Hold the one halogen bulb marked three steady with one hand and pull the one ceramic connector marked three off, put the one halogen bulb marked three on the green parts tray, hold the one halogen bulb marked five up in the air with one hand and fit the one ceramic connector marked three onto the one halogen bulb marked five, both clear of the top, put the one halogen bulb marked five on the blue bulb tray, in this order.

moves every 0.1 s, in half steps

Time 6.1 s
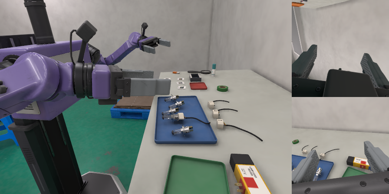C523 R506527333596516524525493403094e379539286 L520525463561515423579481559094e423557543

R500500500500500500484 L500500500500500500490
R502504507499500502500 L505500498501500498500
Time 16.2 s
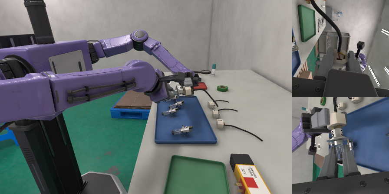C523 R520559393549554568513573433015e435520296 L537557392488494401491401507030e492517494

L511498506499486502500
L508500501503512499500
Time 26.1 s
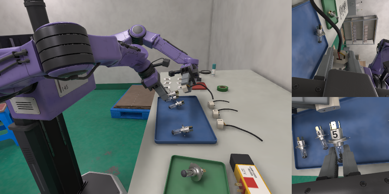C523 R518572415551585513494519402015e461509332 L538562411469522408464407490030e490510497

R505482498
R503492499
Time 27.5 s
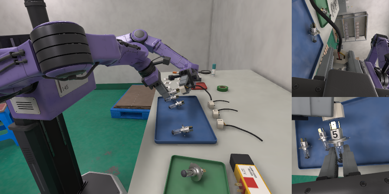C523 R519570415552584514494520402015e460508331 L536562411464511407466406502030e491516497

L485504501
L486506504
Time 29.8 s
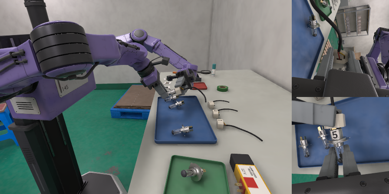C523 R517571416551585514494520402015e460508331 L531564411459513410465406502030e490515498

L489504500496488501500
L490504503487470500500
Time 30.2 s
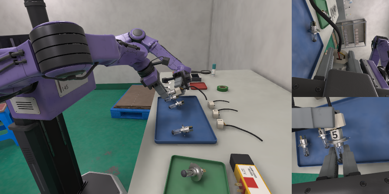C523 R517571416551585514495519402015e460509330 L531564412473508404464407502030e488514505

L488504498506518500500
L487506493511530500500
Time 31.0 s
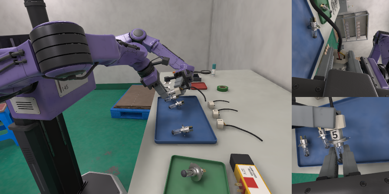C523 R517571416551585514495519402015e460509331 L531564412465511407464407502030e489515501

hold
hold
L492502499500502500500
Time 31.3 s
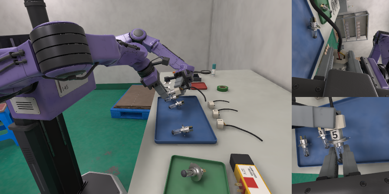C523 R517571416551585514495519402015e460509331 L531564412465511407464407502030e489515501

L494502498499500502500
L501500496
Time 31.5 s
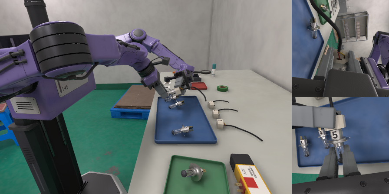C523 R517571416551585514495519402015e460508331 L531564412466511407465407502030e489515501

L506498496
L510496497
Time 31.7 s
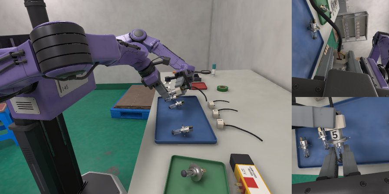C523 R518570415551585514494520402015e460508331 L532564411465511407465407502030e489515501

L511496498
hold
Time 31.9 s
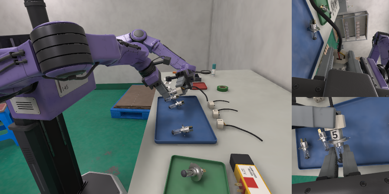C523 R519570415552584514494520402015e460509331 L533564411464511407465406502030e490516500

hold
L504498499
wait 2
L500500500
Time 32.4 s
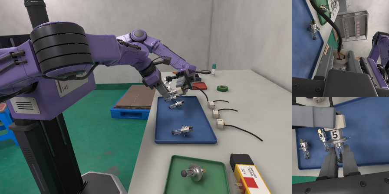C523 R519570415552584514494520402015e461509331 L533564411464511407465406502030e490516500

L497500501500498500523e497492501
L496500501
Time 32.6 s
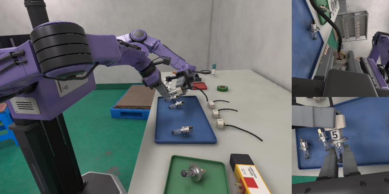C523 R519570415552584514494520402015e460509331 L532564411465511407465406502031e490515500

hold
L498500499
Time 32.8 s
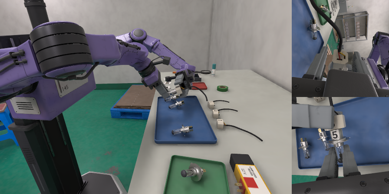C523 R518570415552584514494520402015e460509331 L532564411465511407465406502053e490515500

hold
hold
L504498508
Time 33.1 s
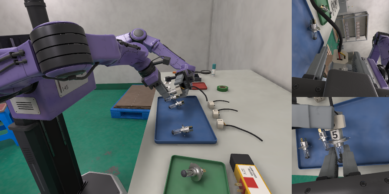C523 R519570415552584514494520402015e460509331 L532564411465511407465406502053e490515500

L506498519
R499500497497496501500 L514496539
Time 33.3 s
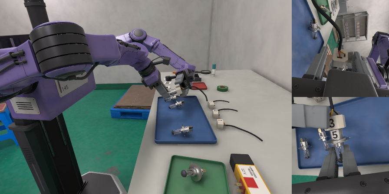C523 R518570415552584514494520402015e460509331 L533564413465511407465406502053e489515500

R500502494495492502500 L521494554
R500504487492484506500 L526490564
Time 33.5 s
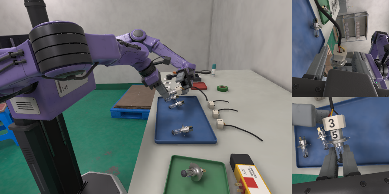C523 R518570415551585514496518402015e460508330 L535563417465511407465406502053e489515502

R500506481487476506500 L524490566
R500506477484470509500 L519494553
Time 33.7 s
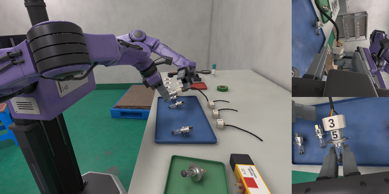C523 R518571413548587514503514401015e460508329 L537562424465511407465406502053e488516504

R500506475481468510500 L513496536
R500506475481466510500 L507498517
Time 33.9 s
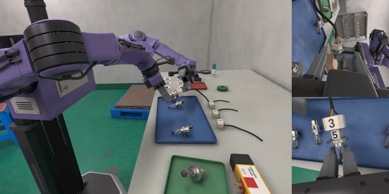C523 R518572410542590514516507402015e459508329 L539562428465511407465406502053e488517505

R501508473480466510500
R499508472480466510500
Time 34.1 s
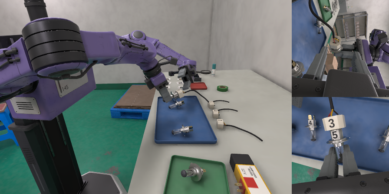C523 R519573408538592512527502404015e459507328 L539562429465511407465406502053e488517506

R499508472479466512500
R499508472481466512500
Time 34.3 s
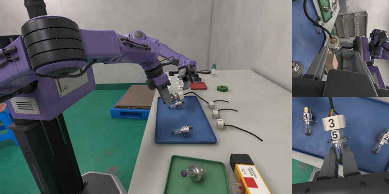C523 R518574405533594510538497407015e459507328 L539562429465511407465406502053e488517506

R501506473481466510500
R500506470481466510500
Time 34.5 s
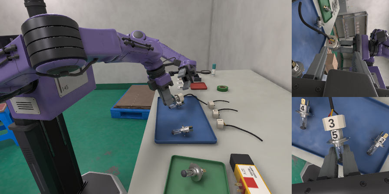C523 R519574402529596508548493413015e459506329 L539562429465511407465406502053e488517506

R500506470480466510500
R499508472480466510500
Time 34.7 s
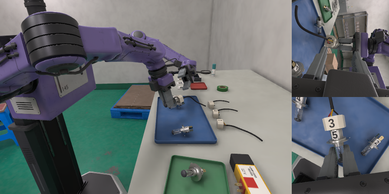C523 R519575400525597504558489419015e459505329 L539562429465511407465406502053e488517506

R501510473480468510500
R500520475482472509500
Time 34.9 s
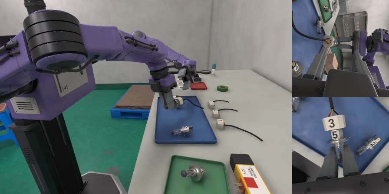C523 R519576397521598500567486427015e459504330 L539562429465511407465406502053e488517506

R501532479487478506500
R500550487492486504500
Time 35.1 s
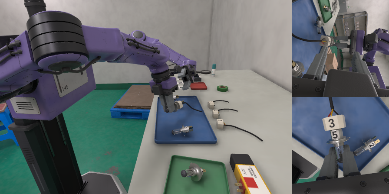C523 R519580395519598498572485432015e459505331 L539562429465511407465406502053e488517506

R500560494
R501558498497498501500
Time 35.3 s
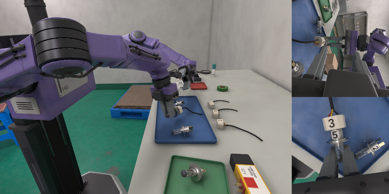C523 R519584395519598497573484433015e460507331 L539562429465511407465406502053e488517506

R500546500
R500530500
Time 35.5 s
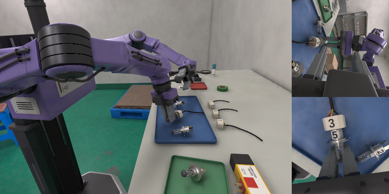C523 R519590395518598497573484434015e461510332 L539562429465511407465406502053e488517506

R498516499
hold
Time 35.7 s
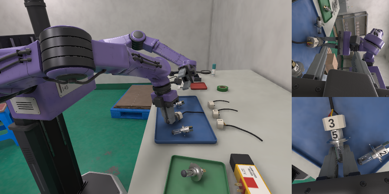C523 R519591395518598497573484434015e462511332 L539562429465511407465406502053e488517506

hold
hold
R499500502502500501523
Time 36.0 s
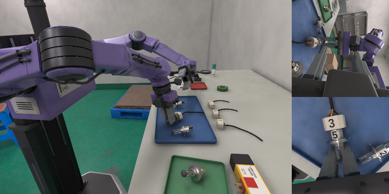C523 R519591395518598497573484434015e462511332 L539562429465511407465406502053e488517506

hold
R500500500
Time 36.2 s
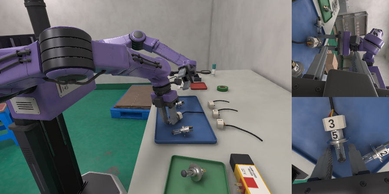C523 R519591395518598497573485434038e462511332 L539562429465511407465406502053e488517506

hold
R500498500
